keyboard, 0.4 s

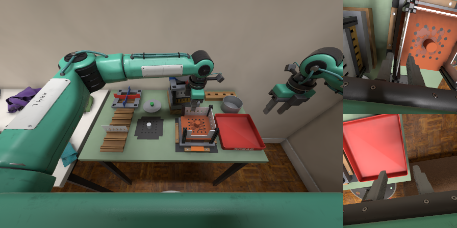R 422 390 340, 0 100 1, 100 0 -1, 48. L 101 429 405, 0 100 0, -1 0 -100, 26. Base. Head 0 50. Camera 576, 0 77 64, 100 0 0

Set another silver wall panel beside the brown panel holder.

L> d1 f17
